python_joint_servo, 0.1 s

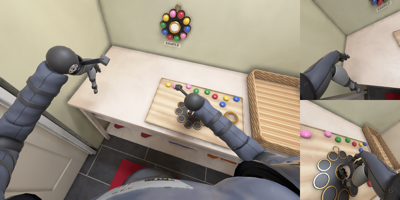R joints 8 33 -31 113 -5 -105 92, 437 -297 849, 0 0 -100, 47 -88 0, 41, tips 15 8 124, 15 84 126, 6 45 62, -11 42 56, -22 42 51. L joints 43 34 -38 118 31 -98 46, 536 169 1046, 0 0 -100, -100 0 0, 96, tips 15 12 123, 21 -106 124, 4 -106 125, -13 -107 122, -28 -104 102. Torso joints 781. Camera 120 -9 1480, 55 -7 -83, -13 -99 0
right.servo_j([0.137, 0.568, -0.536, 1.975, -0.092, -1.825, 1.598])
right.gripper.move(0.041)
right.move_thumb(0.015, 0.008, 0.124)
right.move_index(0.015, 0.084, 0.126)
right.move_middle(0.006, 0.045, 0.062)
right.move_ring(-0.011, 0.042, 0.056)
right.move_little(-0.022, 0.042, 0.051)
left.servo_j([0.746, 0.600, -0.670, 2.054, 0.532, -1.714, 0.809])
left.gripper.move(0.096)
left.move_thumb(0.015, 0.012, 0.123)
left.move_index(0.021, -0.106, 0.124)
left.move_middle(0.004, -0.106, 0.125)
left.move_ring(-0.013, -0.107, 0.122)
left.move_little(-0.028, -0.104, 0.102)
torso.move(0.781)

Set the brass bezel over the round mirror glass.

right.servo_j([0.107, 0.614, -0.474, 2.008, -0.054, -1.843, 1.608])
right.gripper.move(0.057)
right.move_thumb(0.015, -0.003, 0.124)
right.move_index(0.015, 0.095, 0.126)
right.move_middle(0.006, 0.044, 0.069)
right.move_ring(-0.011, 0.041, 0.061)
right.move_little(-0.021, 0.040, 0.055)
left.servo_j([0.745, 0.599, -0.671, 2.054, 0.530, -1.714, 0.809])
